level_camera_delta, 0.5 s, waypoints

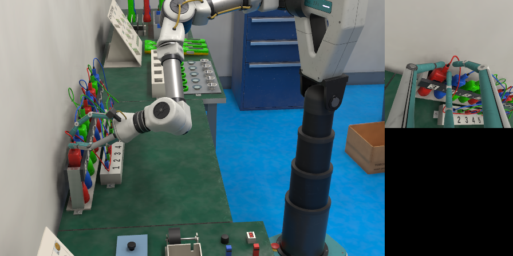R -332 659 1210, -92 36 17, 14 -11 98, 23, tips 0 -19 199, 15 9 199, -15 9 199. Base. Camera 863, 0 45 89, 100 0 0

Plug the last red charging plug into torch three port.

R500487495459540457499t500501500i500500501m500499500 B500500500
